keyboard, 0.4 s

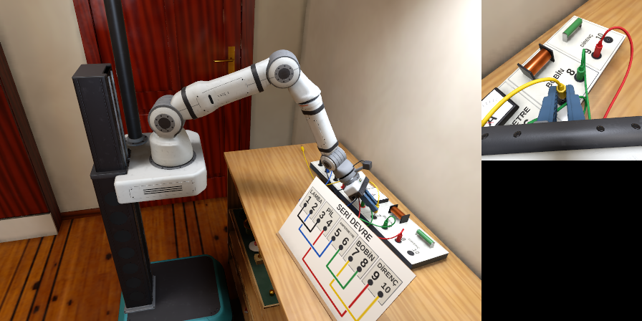R 484 741 905, 66 64 -40, -51 -1 -86, 12. Base. Camera 817, 1 53 85, 100 -2 0

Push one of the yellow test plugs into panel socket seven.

> f9 x12
